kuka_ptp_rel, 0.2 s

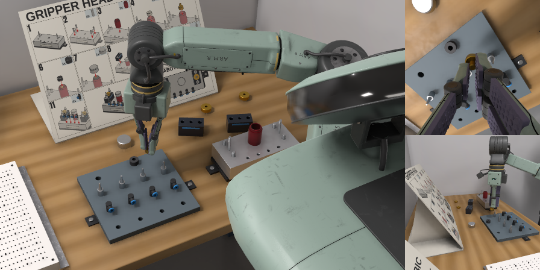R joints 47 108 -79 109 -70 94 100, 671 84 97, 1 0 -100, -59 -81 -1, 7. Torso joints 619. Base. Camera -271 483 1070, 64 -36 -68, -47 -88 3

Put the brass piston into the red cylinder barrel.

PTP_REL {A1 7.23, A2 -0.47, A3 3.09, A4 2.52, A5 0.93, A6 1.94, A7 -3.86}
GRIP(0.0)
